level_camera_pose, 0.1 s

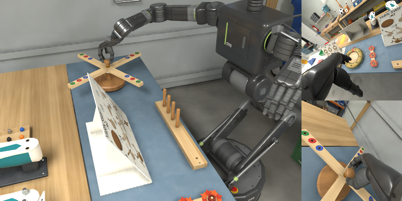R -233 701 1366, 0 100 -1, -88 0 48, 28, tips 15 24 124, 25 67 126, 6 68 125, -9 41 57, -21 40 52. L 361 468 652, 0 100 0, 70 0 71, 96, tips 15 12 123, 21 -106 124, 4 -106 125, -13 -107 122, -28 -104 102. Base. Camera 852, 0 58 82, 100 0 0
R442675591500600499412500548028t500500500i500500500m500500500r500500500l500500500 L590617413500600500570500571096t500500500i500500500m500500500r500500500l500500500 B500500500

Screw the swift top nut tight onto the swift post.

R442675591500600500446500584013t503512497i498492497m500495499r499501499l500501499
